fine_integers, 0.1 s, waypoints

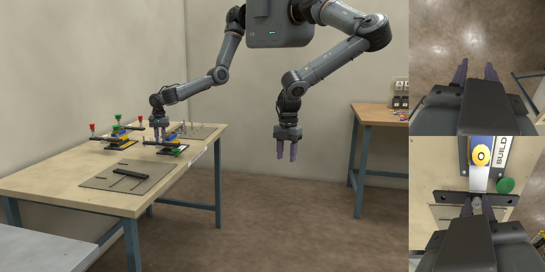R 523 -281 90, 0 0 -100, -79 61 0, 24. L 301 370 137, 0 0 -100, 30 -96 0, 41. Base. Camera 1145 1121 544, -52 -81 -28, -84 54 -3
52283,-28141,9006,-13910,28133,-14,2381,30132,37035,13720,-31057,-4705,-72,4113,0,0,0

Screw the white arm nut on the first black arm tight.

52248,-27964,9023,-11491,29164,107,3481,30075,37055,13703,-31024,-4608,-13,4113,1,0,-1
